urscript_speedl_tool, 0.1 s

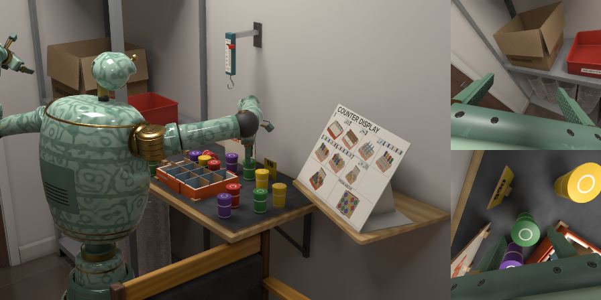R 86 931 2319, 0 100 -1, -13 -1 -99, 73. L -847 610 2588, 19 41 89, 75 53 -40, 110. Base. Camera 1033, 0 36 93, 100 1 0

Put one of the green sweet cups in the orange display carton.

speedl(in_tool([0.000, 0.005, 0.055, 0.00, 0.00, 0.00]), a=5) # right
rq_move(87) # right
speedl(in_tool([0.000, 0.000, 0.000, 0.00, 0.00, 0.00]), a=5) # left
rq_move(0) # left
set_base([0.000, 0.000, 0.00])
